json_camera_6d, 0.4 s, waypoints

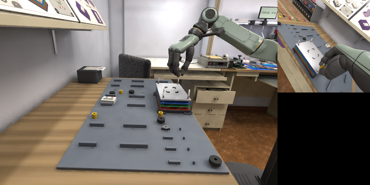R 180 -90 708, -6 94 33, -93 7 -36, 4, tips 20 44 148, 31 68 150, 8 66 150, -14 52 68. Base. Camera 281, 3 -93 -36
{"arm": {"position": [0.180, -0.090, 0.708], "rotation": [0.362, 0.325, -0.873, -0.930, 0.070, -0.360], "gripper": 0.004, "thumb": [0.020, 0.044, 0.148], "index": [0.031, 0.068, 0.150], "middle": [0.008, 0.066, 0.150], "ring": [-0.014, 0.052, 0.068]}, "base": [0.000, 0.000, 0.000]}

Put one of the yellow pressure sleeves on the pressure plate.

{"arm": {"position": [0.180, -0.081, 0.712], "rotation": [0.362, 0.326, -0.874, -0.931, 0.070, -0.359], "gripper": 0.000, "thumb": [0.021, 0.056, 0.144], "index": [0.030, 0.061, 0.147], "middle": [0.008, 0.060, 0.147], "ring": [-0.013, 0.051, 0.068]}, "base": [0.000, 0.000, 0.000]}
